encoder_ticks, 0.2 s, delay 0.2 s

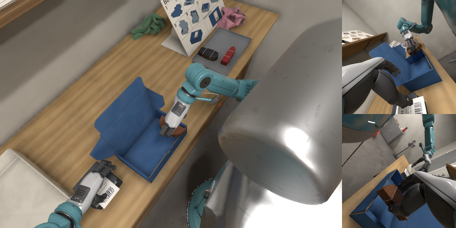R joints 32 23 -30 131 58 -89 -34, 373 -47 969, 26 13 -96, -3 99 12, 42, tips 15 18 124, 21 75 125, 4 76 125. L joints 135 74 -146 118 -29 29 104, 416 224 1007, 12 -32 -94, -31 88 -35, 73, tips 15 -3 124, 21 -91 125, 4 -91 125. Torso joints 316. Base. Camera 145 181 1628, 34 -36 -87, -81 -58 -8
2409,2306,1706,3542,2713,1035,1659,42,15,18,124,21,75,125,4,76,125,3585,2890,382,3393,1716,2383,3232,73,15,-3,124,21,-91,125,4,-91,125,316,0,0,2048

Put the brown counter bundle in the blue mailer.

2526,2173,1542,3379,2608,1105,1712,27,18,50,115,20,54,119,5,65,122,3586,2891,382,3393,1716,2384,3233,73,15,-3,124,21,-90,125,4,-91,125,315,0,0,2048
